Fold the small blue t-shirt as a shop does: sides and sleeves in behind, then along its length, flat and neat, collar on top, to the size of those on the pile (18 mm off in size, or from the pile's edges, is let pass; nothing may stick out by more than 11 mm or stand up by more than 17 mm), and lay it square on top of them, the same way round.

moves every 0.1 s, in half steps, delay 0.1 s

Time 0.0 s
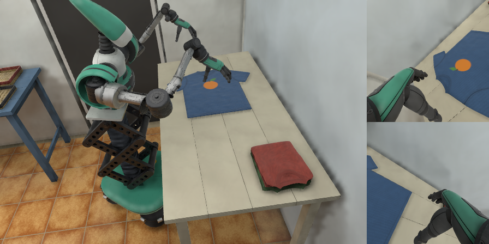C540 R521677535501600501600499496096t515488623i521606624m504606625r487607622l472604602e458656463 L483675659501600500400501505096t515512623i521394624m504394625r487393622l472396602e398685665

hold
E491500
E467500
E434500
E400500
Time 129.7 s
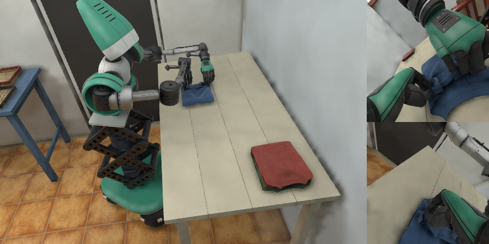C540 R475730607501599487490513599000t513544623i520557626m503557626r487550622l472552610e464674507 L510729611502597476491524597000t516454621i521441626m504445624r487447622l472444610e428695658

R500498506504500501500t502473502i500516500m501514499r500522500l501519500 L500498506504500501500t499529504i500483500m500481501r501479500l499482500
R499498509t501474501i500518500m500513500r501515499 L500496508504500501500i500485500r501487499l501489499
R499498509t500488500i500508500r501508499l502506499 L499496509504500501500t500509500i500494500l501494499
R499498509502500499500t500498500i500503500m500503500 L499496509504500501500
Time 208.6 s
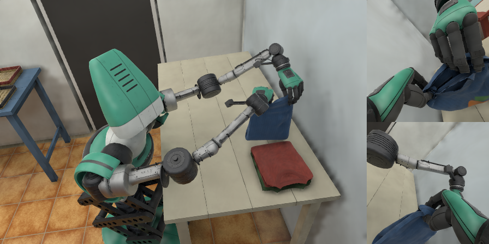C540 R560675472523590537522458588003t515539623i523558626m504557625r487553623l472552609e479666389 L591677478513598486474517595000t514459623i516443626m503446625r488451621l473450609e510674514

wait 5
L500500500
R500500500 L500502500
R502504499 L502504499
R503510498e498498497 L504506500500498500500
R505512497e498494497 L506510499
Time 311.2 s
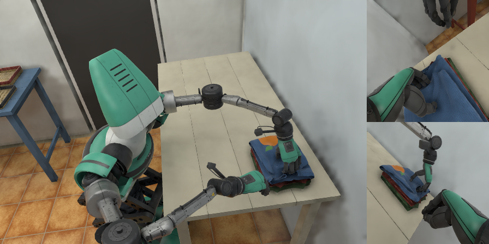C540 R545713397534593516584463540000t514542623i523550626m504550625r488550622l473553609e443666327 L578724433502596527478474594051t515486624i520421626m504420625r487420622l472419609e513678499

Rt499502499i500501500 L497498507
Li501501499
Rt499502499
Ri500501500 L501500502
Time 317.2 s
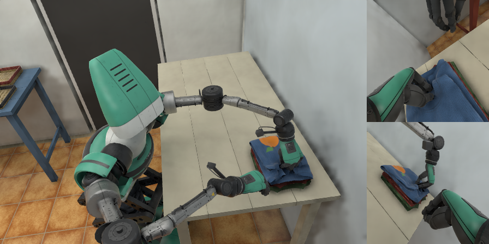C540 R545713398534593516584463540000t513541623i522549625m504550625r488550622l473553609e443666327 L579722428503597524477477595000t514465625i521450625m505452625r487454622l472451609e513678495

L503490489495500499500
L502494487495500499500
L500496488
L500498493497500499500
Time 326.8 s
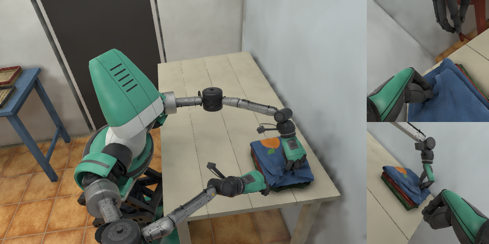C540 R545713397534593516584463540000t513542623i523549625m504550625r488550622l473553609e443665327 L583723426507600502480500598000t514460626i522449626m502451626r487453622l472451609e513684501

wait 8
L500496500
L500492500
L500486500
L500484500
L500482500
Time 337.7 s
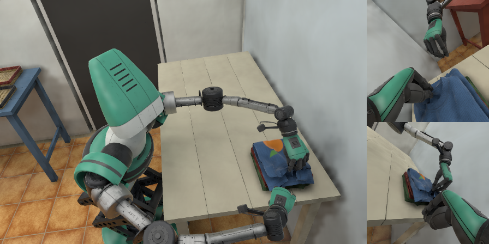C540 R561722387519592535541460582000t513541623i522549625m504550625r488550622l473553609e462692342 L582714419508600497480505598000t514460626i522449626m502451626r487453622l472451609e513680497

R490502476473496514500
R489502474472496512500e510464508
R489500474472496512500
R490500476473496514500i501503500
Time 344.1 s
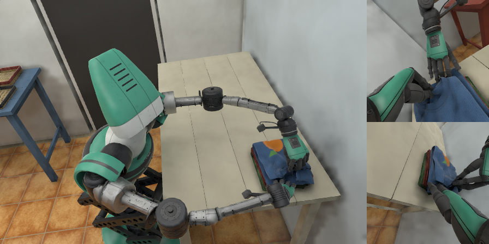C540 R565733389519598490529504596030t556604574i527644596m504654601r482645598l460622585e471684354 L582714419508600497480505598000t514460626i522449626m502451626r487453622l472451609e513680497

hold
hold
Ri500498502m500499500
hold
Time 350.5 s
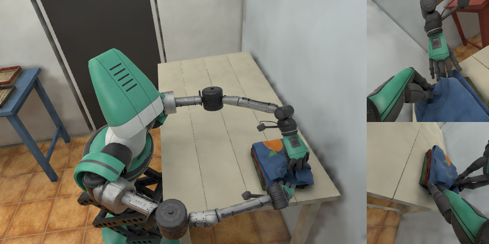C540 R565734389519598490529504596030t556604574i527643597m504653602r482645598l460622585e471685353 L582713419508600497480505598000t514461626i522449626m503450627r487453622l472451609e513680497

L501492502
L501492502
L501492502
L501492502
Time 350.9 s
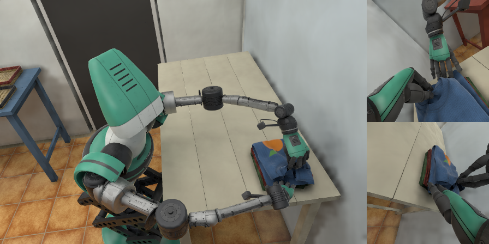C540 R565734389519598490529504596030t556604574i527643597m504653602r482645598l460622585e471685353 L582712420508600497480505598000t514461626i522449626m503450627r487453622l472451609e513679497

L499492503
L499492503
L501492502
L501492502
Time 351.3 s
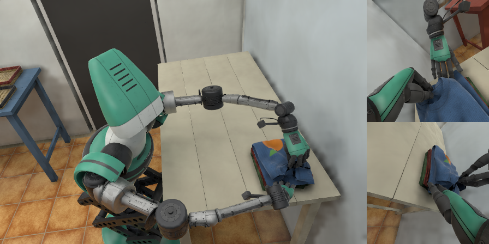C540 R565734389519598490529504596030t556604574i527643597m504653602r482645598l460622585e471685353 L582710420508600497480505598000t514461626i522449626m503450627r487453622l472451609e513679497

Rm500499501 L500494500
Ri499499501 L500494500
hold
Ri500499501 L500498500
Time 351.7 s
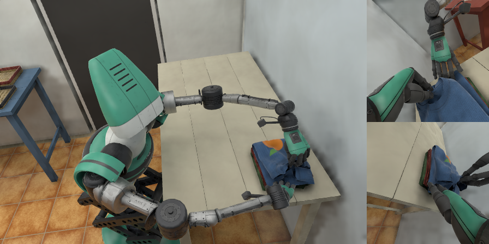C540 R565734389519598490529504596030t556604574i527644597m504654602r482645598l460622585e471685353 L583709420508600497480505598000t514461626i522449626m503450627r487453622l472451609e513678497

Rm501498502
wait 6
Lt502488497i499507498
Lt502482494i499510496m501506497
Rm501499502 Lt503476492i498513495m501507496
Lt503474491i498514494m501508496
Ri501499502
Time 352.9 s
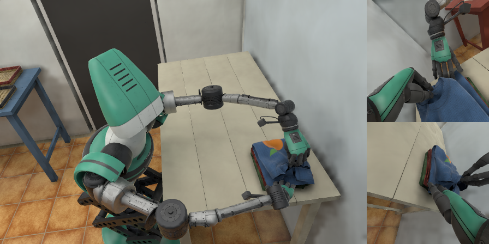C540 R565734389519598490529504596030t556604574i526644597m504654601r482645598l460622585e471685353 L583709420508600497480505598000t514461626i521449626m504450627r487453622l472451609e513678497

hold
Ri501498502
Rm501498503
hold
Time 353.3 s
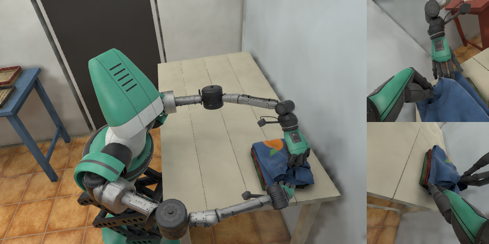C540 R565734389519598490529504596030t556604574i527643597m504654602r482645598l460622585e471685353 L583709420508600497480505598000t515460626i523449626m503450627r487453622l472451609e513678497

Ri500499501
Rm501500500
Rm501500499
R501498497
R501494497m501500499
R500486496m501500499
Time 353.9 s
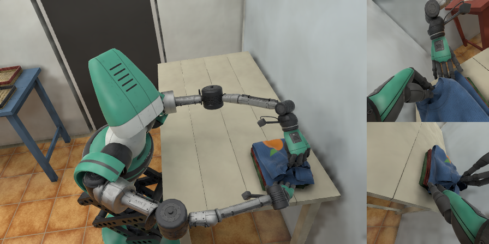C540 R565734389519598490529504596029t556604574i527643597m505653603r482645598l460622585e471685353 L583709420508600497480505598000t515460626i523449626m503450627r487453622l472451609e513678497

R499480491m500500498
R500476484i500499500m500501496
R500476481i500501499
R500476481m499503496
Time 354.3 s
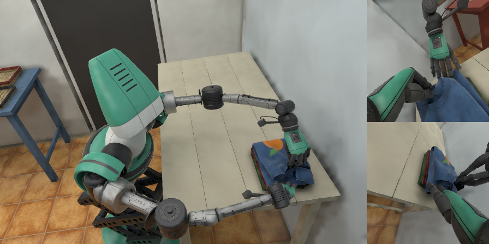C540 R565731387519598489529505596028t556604574i527642598m505652604r482645598l460622585e471683353 L583709420508600497480505598000t515460626i523449626m503450627r487453622l472451609e513678497

R500480481m499501500
R501482478
R503484475
R504484472
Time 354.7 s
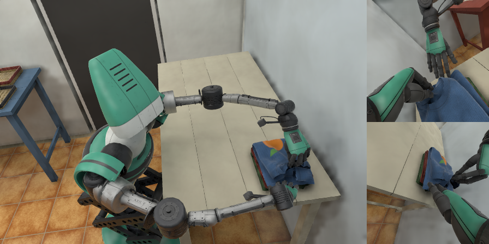C540 R565727383518598489529505596030t556604574i527644597m504654602r482645598l460622585e471682353 L583709420508600497480505598000t515460626i523449626m503450627r487453622l472451609e513678497

R504486472
R504488472
R506490471
R505494474
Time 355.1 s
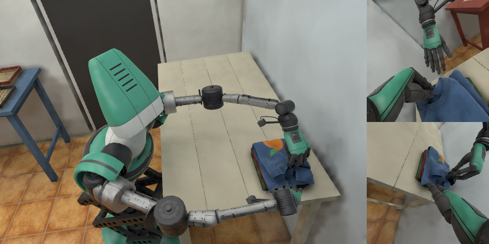C540 R567724377519598489529505596030t556604574i527644597m504653602r482645598l460622585e471680354 L583709420508600497480505598000t515460626i523449626m503450627r487453622l472451609e513678497

R504496479
R500498488
hold
hold
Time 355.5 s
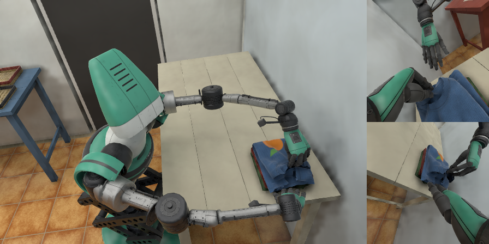C540 R567723372518598489529505596030t556604574i527644597m504653602r482645598l460622585e472680355 L583709420508600497480505598000t515460626i523449626m503450627r487453622l472451609e513678497

Rt504499500r500502498
Rt503496502
Rt503496502
Rt503496503
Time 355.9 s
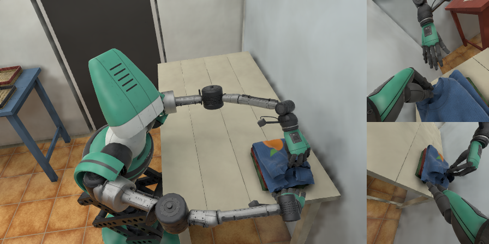C540 R567723372518598489529505596033t560601575i527644597m504653602r482646597l460622585e472680355 L583709420508600497480505598000t515460626i523449626m503450627r487453622l472451609e513678497

Rt503498503
Rt503498502
Rt503497502
Rt502496503
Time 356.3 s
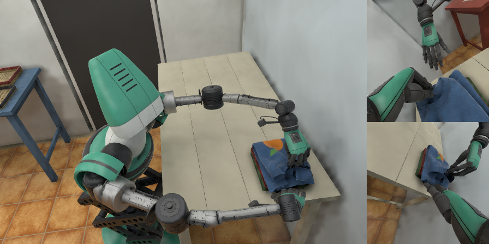C540 R567723372518598489529505596037t564596579i527644597m504653602r482646597l460622585e472680355 L583709420508600497480505598000t515460626i523449626m503450627r487453622l472451609e513678497

Rt503498501
Rt504499498
Rt503499499
Rt502496501
Rt502495501
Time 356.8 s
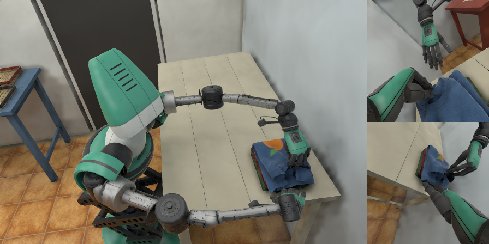C540 R567723372518598489529505596039t568595579i527644597m504653602r482646597l460622585e472680355 L583709420508600497480505598000t515460626i523449626m503450627r487453622l472451609e513678497

Rt501494502
Rt500494501
Rt499492503
R501498502500502500500t495493503
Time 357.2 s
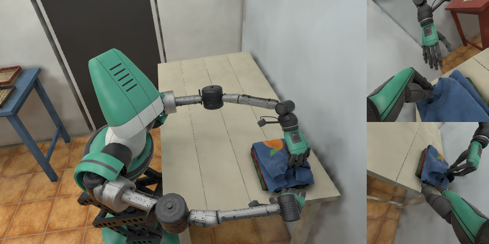C540 R567723372518598489529505596045t568589581i527644597m504653602r482646597l460622585e472680355 L583709420508600497480505598000t515460626i523449626m503450627r487453622l472451609e513678497

R500498504500504500500t491497501
R501496509500510500500t489500499e495492489
R502496511500514500500t488502497e493490485
R503496512501518502500t490502496
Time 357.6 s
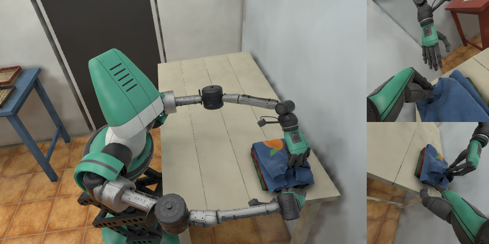C540 R568723373518598489532505595050t559583583i527644597m504653602r482646597l460622585e472679354 L583709420508600497480505598000t515460626i523449626m503450627r487453622l472451609e513678497

R503496517501518502500
R503494517500520500500t497501499
R502494515500520500500
R500494516502520499500
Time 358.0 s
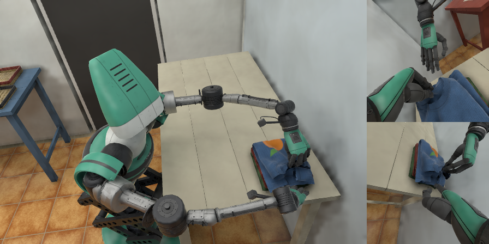C540 R568722376515598487544505589048t549585579i527644597m504653602r482646597l460622585e470678352 L583709420508600497480505598000t515460626i523449626m503450627r487453622l472451609e513678497

R501496518503520501500t500500499
R503496517501520502500t501500498
R503496517501520502500t501501498
R503494517500518500500t502501498
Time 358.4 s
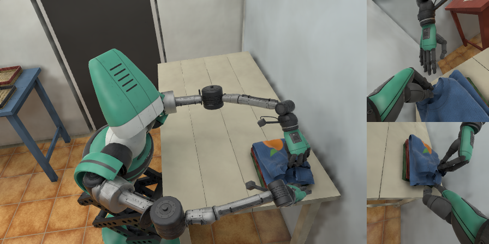C540 R569721380513598486557505582048t549586579i527644597m504653602r482646597l460622585e469677351 L583709420508600497480505598000t515460626i523449626m503450627r487453622l472451609e513678497

R502494515500518500500
R502494515500520500500t501501498
R502496515501520502500t501501498
R502496515500518500500t502501498e499484503
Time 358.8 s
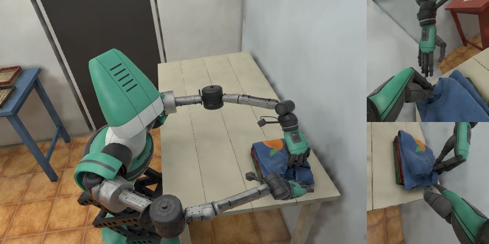C540 R569721383510598484568505573046t551587577i527644597m504653602r482646597l460622585e469675351 L583709420508600497480505598000t515460626i523449626m503450627r487453622l472451609e513678497

R502496515500516500500e500484504
R502496511500512500500t503501499e500488504
R500496507500508500500t503501499
R499498503
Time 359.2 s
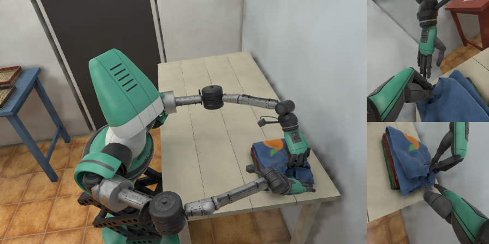C540 R570720386507598483576505565045t553588575i527644597m504653602r482646597l460622585e469672352 L583709420508600497480505598000t515460626i523449626m503450627r487453622l472451609e513678497

Rt499500498
hold
Rt499500499
hold
Rt501500501
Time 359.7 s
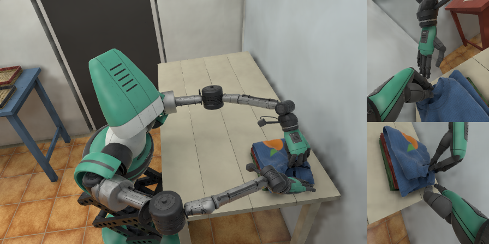C540 R570720386507598483577505563044t554589573i527644597m504653602r482646597l460622585e469672352 L583709420508600497480505598000t515460626i523449626m503450627r487453622l472451609e513678497

Rt502500501
hold
Rt499500499
R501498502t498500499
R502498503500498500500
R506500506
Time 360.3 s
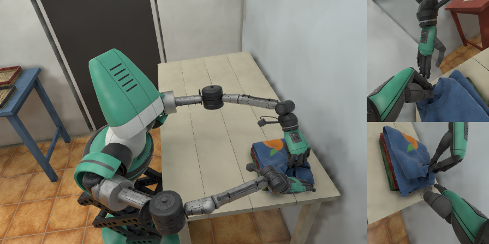C540 R570720386507598483577505563044t554589573i527644597m504653602r482646597l460622585e469672352 L583709420508600497480505598000t515460626i523449626m503450627r487453622l472451609e513678497

R510502508500496500500t501500501
R512502512499494498500t502500501
R513502513499492498500
R513502513499492498500t499500499
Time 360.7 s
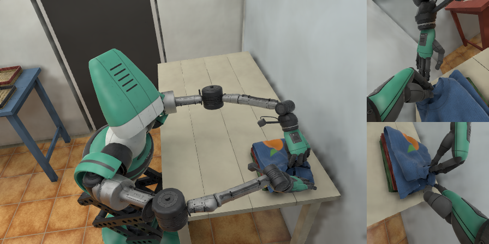C540 R572720388508598483575505566045t555589573i527644597m504653602r482646597l460622585e471673354 L583709420508600497480505598000t515460626i523449626m503450627r487453622l472451609e513678497

R513506513499494498500t498500499
R510508513498494497500
R510508513498494497500t500500501
R507508512499494498500t501500501
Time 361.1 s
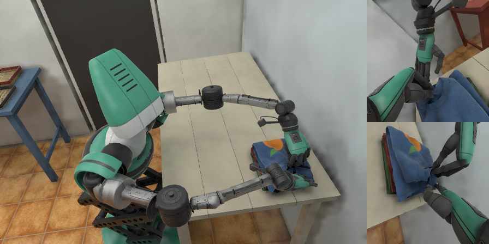C540 R575722391510598482571505570044t554589572i527644597m504653602r482646597l460622585e473674358 L583709420508600497480505598000t515460626i523449626m503450627r487453622l472451609e513678497

R507510512499494498500t502500501
R506512513
R505516511t499500499
R503520510
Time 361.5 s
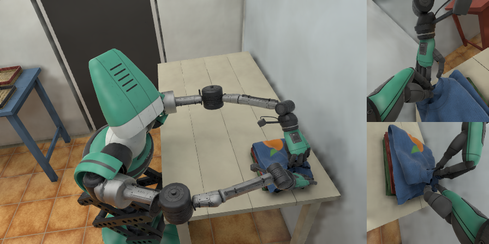C540 R576724393512598482569505572044t556589574i527644597m504653602r482646597l460622585e475676361 L583709420508600497480505598000t515460626i523449626m503450627r487453622l472451609e513678497

R503524510
R501522509500502500500
R500516507t501500501
R499508503t502500501
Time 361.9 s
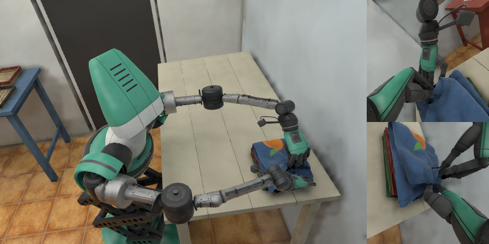C540 R577729395512598482570505571044t554589573i527644597m504653602r482646597l460622585e476678363 L583709420508600497480505598000t515460626i523449626m503450627r487453622l472451609e513678497

R501504502500502500500
R504502502t499500499
R507500503500504500500
R507500503500506500500
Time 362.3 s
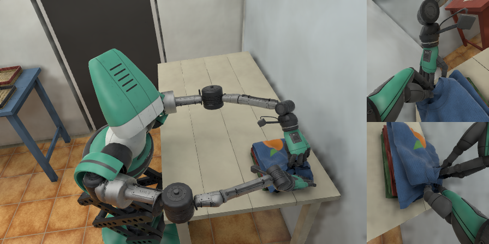C540 R578730396511598482571505571044t555589573i527644597m504653602r482646597l460622585e476679364 L583709420508600497480505598000t515460626i523449626m503450627r487453622l472451609e513678497

R508500505498506501500
R508502505498506501500t501500501
R506502506500506500500t502500502
R505502504500506500500t502500501
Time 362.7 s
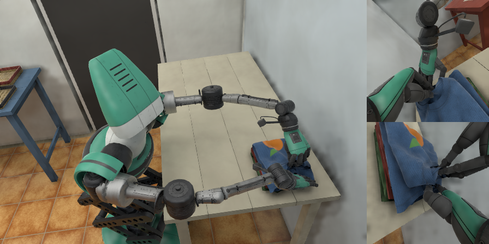C540 R579731397510598481574505567044t554589573i527644597m504653602r482646597l460622585e477679367 L583709420508600497480505598000t515460626i523449626m503450627r487453622l472451609e513678497

R507500503499506498500t499500499
R507500503499506498500
R508502505500506500500
R508502505
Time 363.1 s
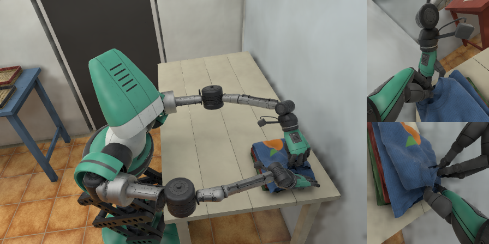C540 R580731397510598481577505564044t554589573i527644597m504653602r482646597l460622585e478679369 L583709420508600497480505598000t515460626i523449626m503450627r487453622l472451609e513678497

R505500504500504500500t501500501
Rt502500502
R500500500t502500501
Rt499500499
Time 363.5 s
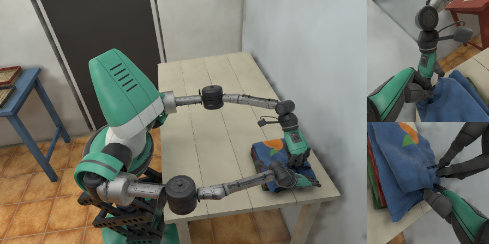C540 R581731398509598481578505562044t556589574i527644597m504653602r482646597l460622585e478680371 L583709420508600497480505598000t515460626i523449626m503450627r487453622l472451609e513678497

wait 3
Rt501500501
Rt502500502
Rt502500501
Rt499500499
